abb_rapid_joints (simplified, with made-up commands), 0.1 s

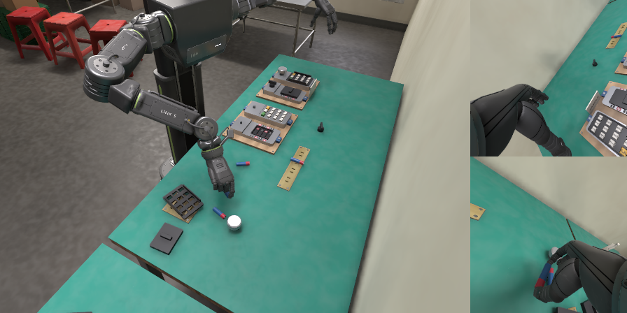R joints 96 57 -120 100 48 -50 80, 572 -310 60, 0 0 -100, 97 -26 0, 28, tips 12 12 105, 13 68 105, 5 38 53, -9 36 47, -18 35 43. L joints -63 63 90 126 89 -81 10, 328 464 264, 0 0 -100, -100 0 0, 81, tips 13 10 103, 18 -89 104, 3 -90 105, -11 -90 102, -24 -88 86. Torso joints 697. Base. Camera 985 -664 763, -50 48 -72, 69 73 0
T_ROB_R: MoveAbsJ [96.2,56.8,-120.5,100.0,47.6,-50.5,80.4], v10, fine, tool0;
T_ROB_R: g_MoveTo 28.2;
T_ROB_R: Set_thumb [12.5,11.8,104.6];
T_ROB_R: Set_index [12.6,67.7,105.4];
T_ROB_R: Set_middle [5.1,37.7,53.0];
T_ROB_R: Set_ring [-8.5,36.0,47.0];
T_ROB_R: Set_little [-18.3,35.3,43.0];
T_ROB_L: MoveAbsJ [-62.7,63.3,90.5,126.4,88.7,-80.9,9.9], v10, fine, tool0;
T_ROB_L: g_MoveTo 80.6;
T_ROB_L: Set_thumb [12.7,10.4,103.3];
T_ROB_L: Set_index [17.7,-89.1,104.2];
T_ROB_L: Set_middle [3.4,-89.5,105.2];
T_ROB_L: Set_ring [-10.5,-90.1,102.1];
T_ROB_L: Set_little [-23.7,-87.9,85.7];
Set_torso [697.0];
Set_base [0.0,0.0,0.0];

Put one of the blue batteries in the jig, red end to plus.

T_ROB_R: MoveAbsJ [100.2,57.0,-124.0,104.0,49.6,-44.4,71.8], v200, fine, tool0;
T_ROB_R: g_MoveTo 13.1;
T_ROB_R: Set_thumb [13.2,22.1,103.6];
T_ROB_R: Set_index [13.2,56.6,104.4];
T_ROB_R: Set_middle [5.1,37.2,53.1];
T_ROB_R: Set_ring [-8.6,36.1,46.8];
T_ROB_R: Set_little [-17.9,34.9,43.0];
T_ROB_L: MoveAbsJ [-62.4,64.0,91.5,126.0,89.3,-81.9,10.1], v40, fine, tool0;
Set_torso [690.5];
Set_base [0.2,-0.1,0.0];
